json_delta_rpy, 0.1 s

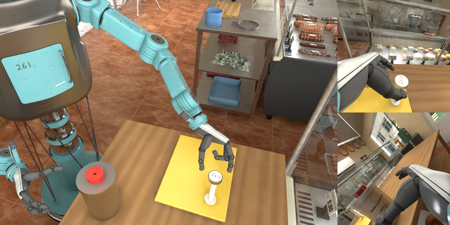R 483 -120 120, 58 81 -3, 81 -58 0, 96, tips 15 -21 118, 21 114 119, 4 115 120. L 742 301 162, 56 -49 -67, -66 -75 0, 46, tips 15 -5 124, 15 -88 125, 6 -44 74. Base. Camera 1025 -96 799, -60 45 -67, 60 80 1

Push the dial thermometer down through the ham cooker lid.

{"left": {"position": {"x": 2.2, "y": -1.9, "z": -3.3}, "grip": 0.34, "thumb": {"thumb_x": 0.9, "thumb_y": -14.6, "thumb_z": -0.2}, "index": {"index_x": 1.0, "index_y": 13.7, "index_z": -0.1}, "middle": {"middle_x": 0.0, "middle_y": 0.0, "middle_z": -1.9}}}
